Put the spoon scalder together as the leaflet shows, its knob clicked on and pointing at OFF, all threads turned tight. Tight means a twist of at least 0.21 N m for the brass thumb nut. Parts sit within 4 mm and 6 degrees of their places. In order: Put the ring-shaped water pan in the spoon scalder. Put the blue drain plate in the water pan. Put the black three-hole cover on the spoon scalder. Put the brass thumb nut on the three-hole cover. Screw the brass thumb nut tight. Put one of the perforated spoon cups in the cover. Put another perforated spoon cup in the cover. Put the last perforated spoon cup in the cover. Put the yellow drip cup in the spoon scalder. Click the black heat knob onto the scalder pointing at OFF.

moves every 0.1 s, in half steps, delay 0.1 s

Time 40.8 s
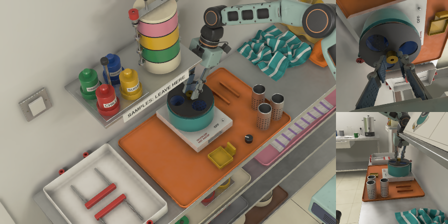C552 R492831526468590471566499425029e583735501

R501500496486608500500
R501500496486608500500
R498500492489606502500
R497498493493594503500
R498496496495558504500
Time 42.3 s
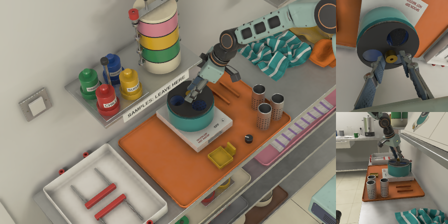C552 R492830525452588499490494401040e586717489

R498500503521396497500
R496500502523394499500
R496500502520394499500
R496502502514398500500
R494502501506404502500
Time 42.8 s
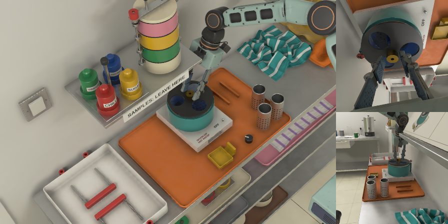C552 R492830526469591474578509438040e584736502

R495502504499412502500
R496502502497434501500
R498500499497466501500
R499498497
hold
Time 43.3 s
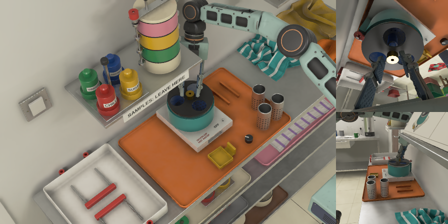C552 R490830526490591460599511500040e567756502

hold
R500500500503508499487
R500498500503520499500
R503498499503550499500
R504498498503580499500
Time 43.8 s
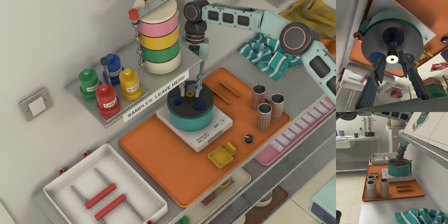C552 R491830526488592462599511494031e570752502

R502498497498596499500
R502498497490600500497
R502498497482600502500
R502498497478600504500
R501498496476602503500
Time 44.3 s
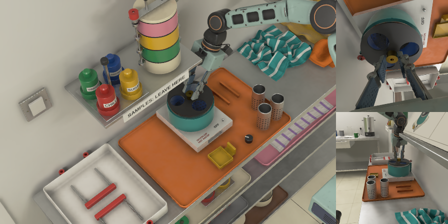C552 R492831525462590480560508421029e588730500

R501498496477602501500
R499498494482600502500
R497500493486596503500
R499498494492566502500
hold
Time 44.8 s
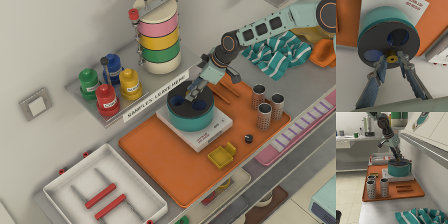C552 R492831524451587509470493405029e584713483

R500498500497504501500
hold
hold
hold
hold
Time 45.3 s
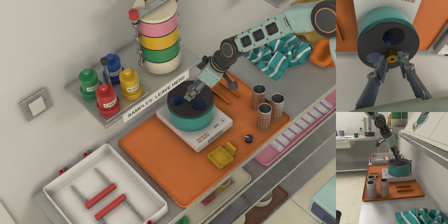C552 R492831524453587514459492409029e581711479

hold
R500496500
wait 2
R500496500500492500511
R500496500500480500500
R501498503504448498500
R501502506509416497500
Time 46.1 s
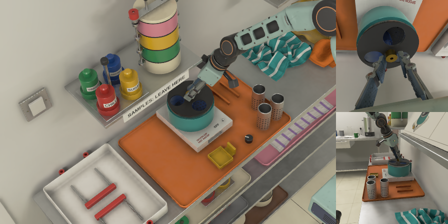C552 R492830524452587510466492406038e583712482

R500502507514400497500
R498500506519396496500
R498500503522400496500
R496500502521400497500
R496502502518398498500
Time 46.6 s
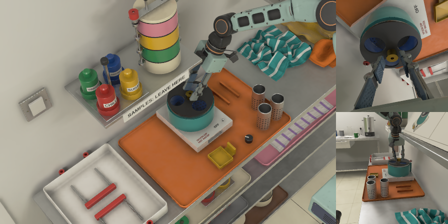C552 R492830525460590482550505414040e589728499

R496502502514400497500
R494502501506404499500
R493502503499410502500
R497502501496436502500
R501502498497472501500
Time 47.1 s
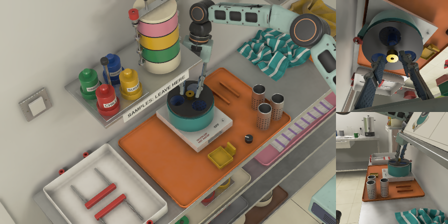C552 R491830526485592464599511488040e573750503

R501498498
hold
R497500501500500500500
hold
R500500500500502500487
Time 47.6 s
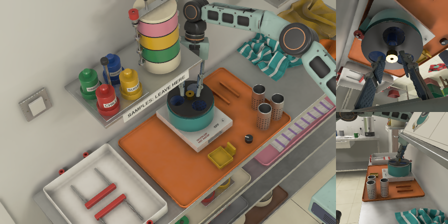C552 R491830526490591461599511500040e569754502

R500500500503508499500
R501500498503522499500
R502498497503554499500
R502498497501584498500
R502498497494598501500
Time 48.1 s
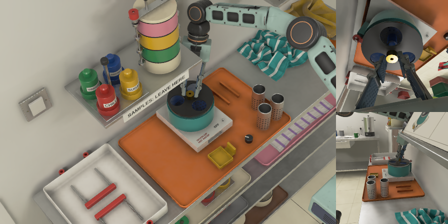C552 R491830526483592465597511480030e576747504

R502500497486600503497
R502500497482600502500
R502500497477600501500
R501500496476598503500
R501500496476598503500
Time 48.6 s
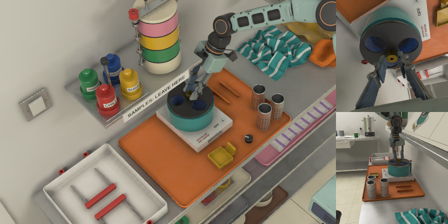C552 R492830525457589485540504409029e590726498

R499502494482598502500
R497502493487592501500
R498500496492556502500
R499500497496520499500
hold
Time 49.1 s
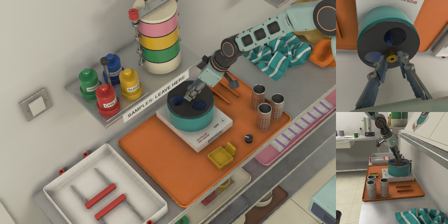C552 R492831524452587513461493408029e583712481

hold
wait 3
R499502497
hold
hold
R499502497497492501511
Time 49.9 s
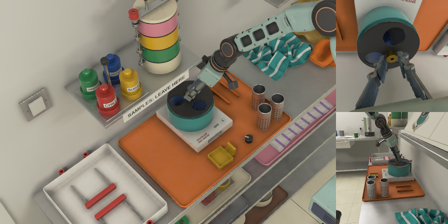C552 R492831524453587513460492408029e582712480

R500502500498480499500
R499502502504448498500
R498500506511416498500
R500498510516402498500
R499498509519398496500
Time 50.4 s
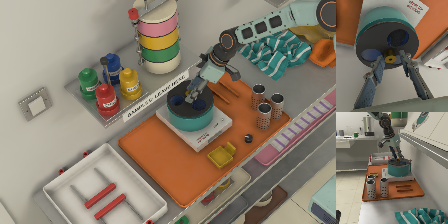C552 R492831524452588498496496400040e588718491

R497500505522398496500
R496500502521400497500
R496500502518398498500
R496500502513400499500
R494502501504406501500
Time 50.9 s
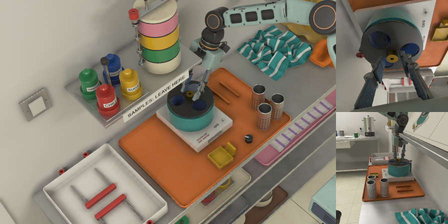C552 R491830526469592474580510440040e585737503

R495502504499410502500
R497502501497436501500
R499502497497472501500
R501498498500494500500
R501498503
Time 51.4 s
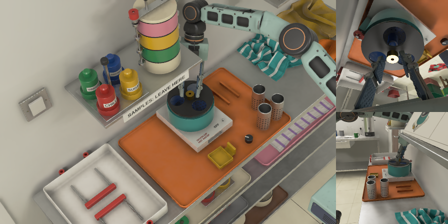C552 R490831526490591460599511501040e569755503

R499500502
hold
hold
hold
R499498502
hold
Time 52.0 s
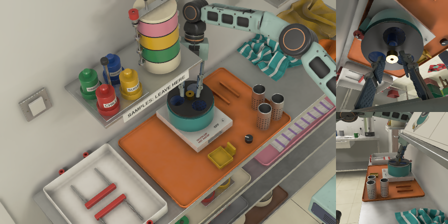C552 R491830526490591461599511501040e569755503

R500500500
hold
hold
R500500500502508501487
R500500500503520499500
R503498499503550499500
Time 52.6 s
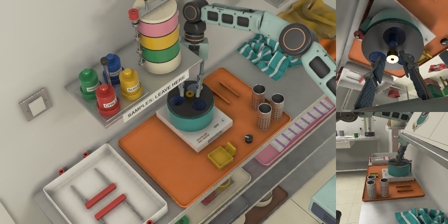C552 R490830526489592461599511498039e570754503

R502498497503582499500
R502498497497598501500
R502498497489600502497
R502498497481600504497
R502498497476600503500
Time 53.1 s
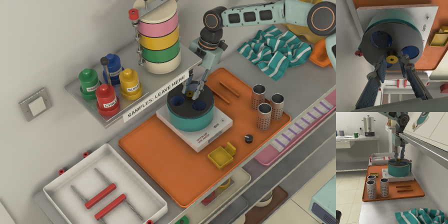C552 R492831526466591477574510433030e587734502

R501498496476600503500
R501498496476598503500
R501498496481600504500
R499500494486596503500
R499498497492562502500
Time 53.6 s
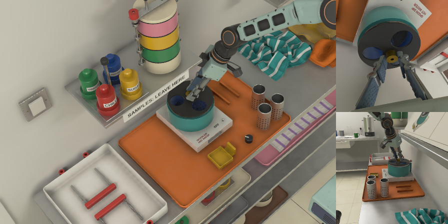C552 R492831525451587501489495401029e589717490

hold
R500498500496502499500
hold
hold
R500498500500492500511
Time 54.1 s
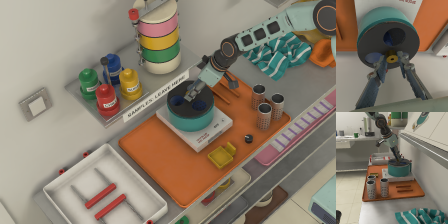C552 R492831524452587512461492408029e583712482

R499500502500480500500
R501500503504448498500
R501502506509416497500
R500500507517402497500
R498498506521400497500
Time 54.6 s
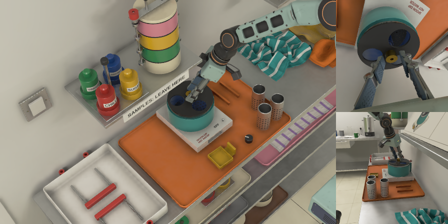C552 R492831525452588497498495400040e589719492

R496498502521400497500
R498500503521398497500
R496502502518400498500
R494502501514402497500
R494502501506406499500
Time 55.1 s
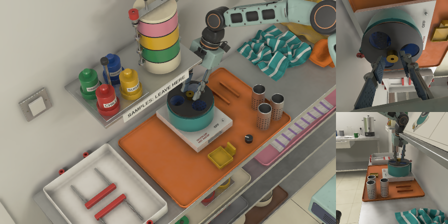C552 R492830526469591474580510441040e586737504

R495502504499410502500
R498502503496436502500
R498502499497472501500
R501498498
hold
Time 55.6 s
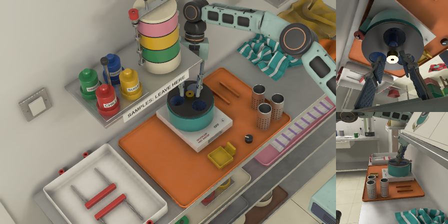C552 R491831526490591460599511501040e569756503

R500500500500502500487
R500500500502506501500
R500498500503512499500
R501498498503538499500
R503498499503570499500
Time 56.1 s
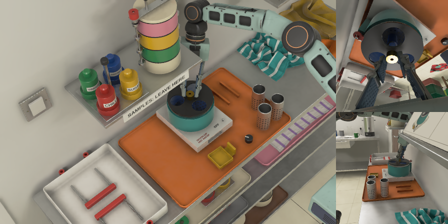C552 R491831526488592462599511497030e571754503

R504496498500592500497
R504498498492600502500
R502498497483600503500
R502498497479600503500
R501498498476598503500
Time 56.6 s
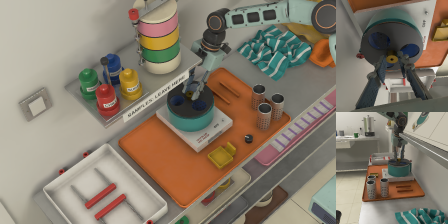C552 R492831525463590479565510425029e589733502

R502498497476600503500
R501498496479598503500
R499500494484596502500
R499498494489576502500
R499498497494536501500
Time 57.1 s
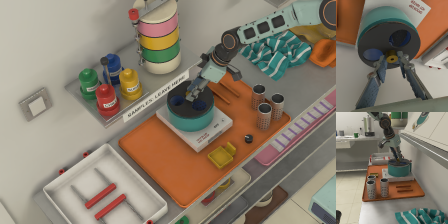C552 R492831524451587506478494403029e587715487

R500498500496508499500
hold
hold
R500498500500492500511
R499498502500480500500
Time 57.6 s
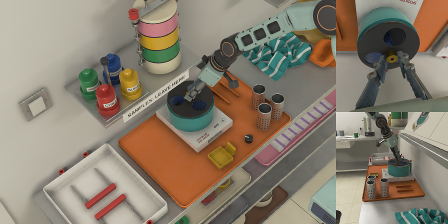C552 R492831524453587512463492408029e583712482

R499498504504448498500
R499498504511416498500
R498498506516404498500
R498500506521400497500
R498502503524400497500
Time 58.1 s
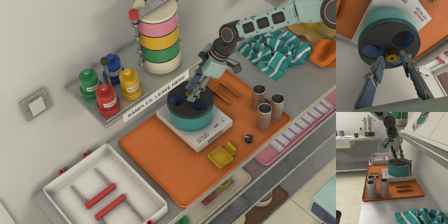C552 R492830525454588491517499401040e591723496

R496502502522402496500
R496500502517402497500
R494500501511402498500
R496502502504408501500
R496502502499414502500
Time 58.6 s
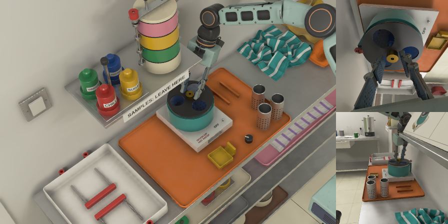C552 R491830526475592471589511457040e583742505

R497502501497436501500
R498502499497472501500
R501500498500494500500
hold
hold
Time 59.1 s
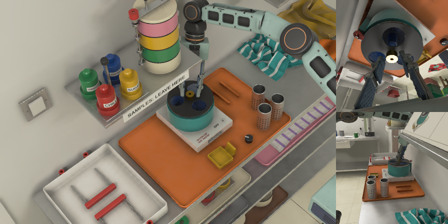C552 R491830526490591461599511500040e569756503

hold
R500498500502508501487
R500498500503520499500
R503498499503550499500
R504500498503580499500
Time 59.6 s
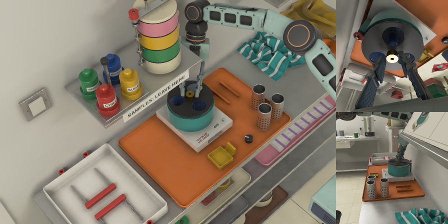C552 R491830526487592463599511493031e572753504

R502500497496596499500
R502500497487602501496
R502500497482600502500
R501500498479596503500
R501500498476598503500
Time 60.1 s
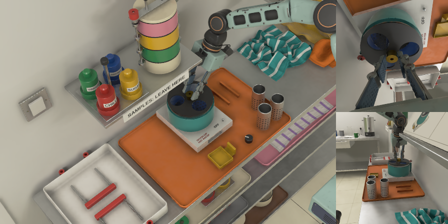C552 R492831525461590480560508420029e590732502

R499500497476598503500
R499500494480600501500
R499500494484594502500
R498498496492562502500
R498496499494522501500
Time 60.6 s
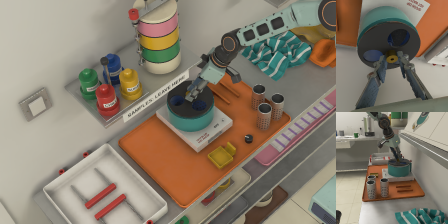C552 R492831524451587508472493404029e586714486

hold
hold
hold
hold
R498496499
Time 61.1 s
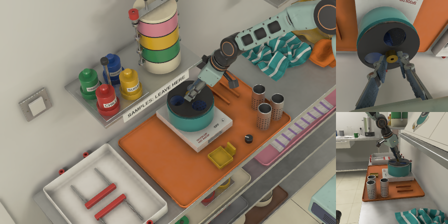C552 R492831524452587511463491407029e584713483

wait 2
R498496499500492500511
R498496499500480500500
R502500501504448498500
R502502508511418498500
R502502508517402497500
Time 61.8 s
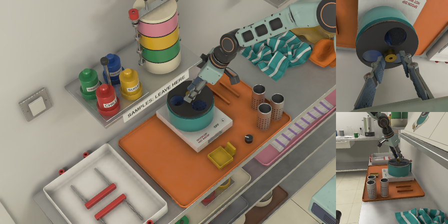C552 R492830524452588503481493402040e588716488

R499500504519400496500
R496500502521400497500
R496500502521402497500
R496500502518400498500
R494500501514400497500
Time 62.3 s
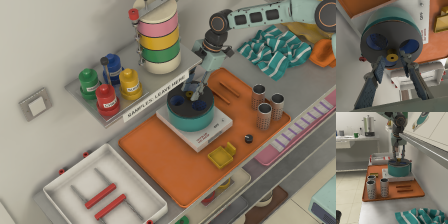C552 R491830526464591478567508426040e589734503

R496504502506406499500
R495502504499412502500
R498502503496438502500
R498502499497474501500
hold
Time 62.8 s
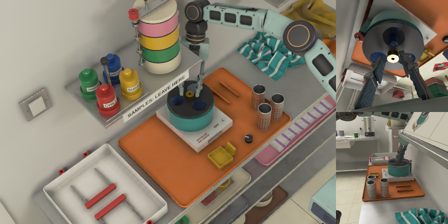C552 R490830527489591461599511497040e570755504

hold
R500500500
hold
R500500500500502500487
R500500500503508499500
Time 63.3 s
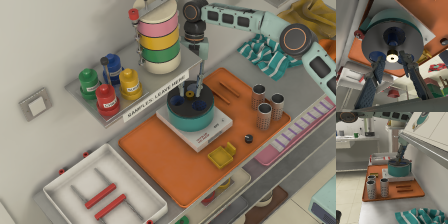C552 R490830526490591461599511500040e569756503

R500500500503522499500
R501498498503554499500
R502498497502584501500
R502498497496598502500
R502498497487600501497
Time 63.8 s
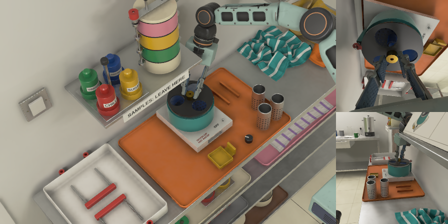C552 R492831526474592472589512456030e582744505

R502498497480602501500
R502498497476602503500
R502498497476600503500
R501500496476598503500
R500500493482600502500
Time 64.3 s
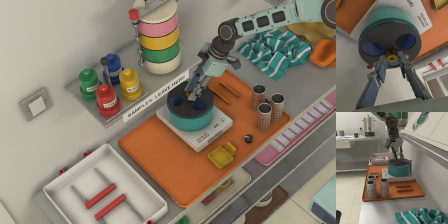C552 R492831525453588492514499401029e592725497

R500500493487592501500
R501500496492556502500
hold
hold
R500500500498500499500
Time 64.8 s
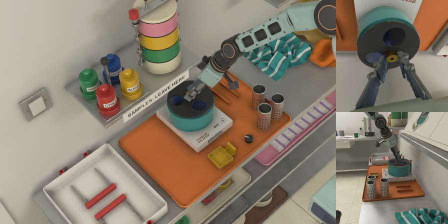C552 R492831524452587513461492408029e584712482

hold
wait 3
R501502498
hold
hold
R501504498498492499511
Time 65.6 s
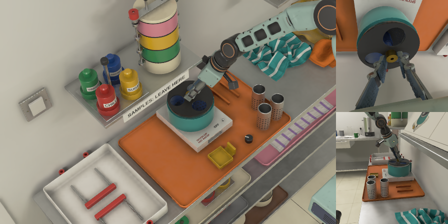C552 R492831524452587513461492408029e584712482

R502504501501478498500
R501502503504446498500
R498498506509416497500
R500498510517404497500
R498498506521398497500
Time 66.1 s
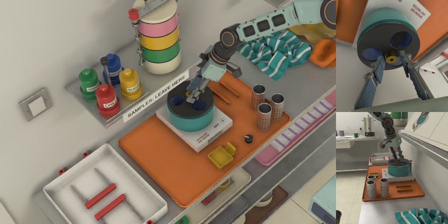C552 R493831525453588494506497400040e590720493

R495498504521400497500
R497500505521402497500
R496502502518400498500
R496502502514398497500
R494502501506404499500
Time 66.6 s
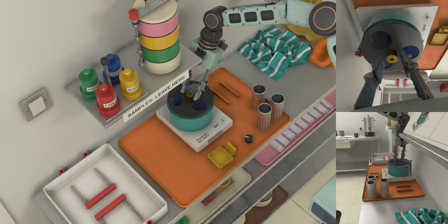C552 R492831526472592473585511448040e587739505

R493502503499412502500
R497502501496438502500
R501502498497474501500
hold
hold
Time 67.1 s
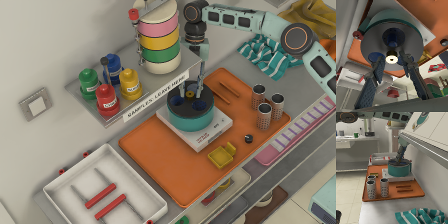C552 R491831526490591460599512501040e570756504

R497500501503508499487
R500498500503522499500
R503496499503554499500
R504498498503584499500
R504498498496596499500
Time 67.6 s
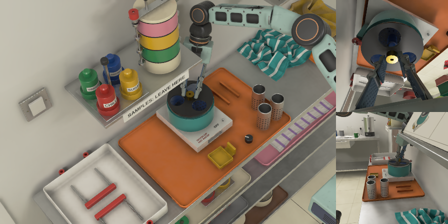C552 R491831526480592467595511472030e577750505

R504498498487600501500
R502496497482600502496
R502496497479598503500
R499496497476596503500
R501496496476596503500
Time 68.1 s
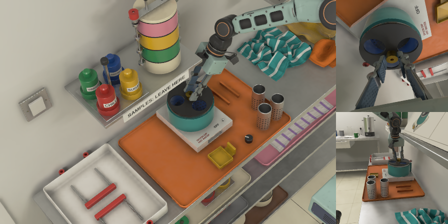C552 R492831525456589487534503406030e592729500

R499498494481600504500
R497498493486594503500
R498496496492556502500
R498496499494520501500
hold
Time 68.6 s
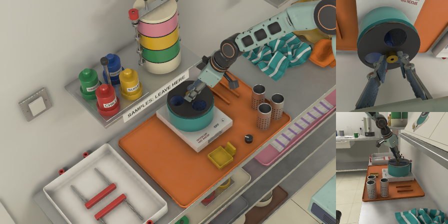C552 R492831524453587512463493407030e584713483

hold
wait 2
R497496501
R496494499
hold
hold
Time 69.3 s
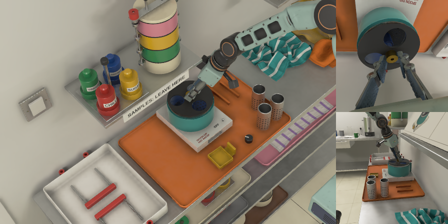C552 R492831524453587511463492408029e584713483

R497494501502492501511
R497494501502478501500
R502502501504448498500
R503502507509418497500
R502500508515404496500
